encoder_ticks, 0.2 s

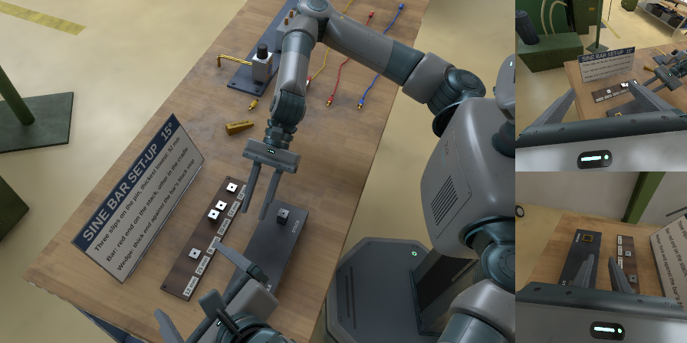R joints 100 34 -95 121 -102 38 25, 566 66 991, 26 73 -64, 94 -33 0, 36. L joints 77 55 -25 99 -84 92 13, 641 329 1203, 53 -59 -60, -59 -77 24, 128. Torso joints 600. Base. Camera 519 553 1834, 5 -58 -81, -100 -8 0
3183,2440,964,3419,891,2482,2328,36,2925,2670,1765,3177,1098,3096,2191,128,600,0,0,2048

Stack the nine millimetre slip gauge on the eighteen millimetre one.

3163,2367,963,3252,990,2461,2183,36,2924,2670,1765,3178,1099,3096,2191,128,601,0,0,2048
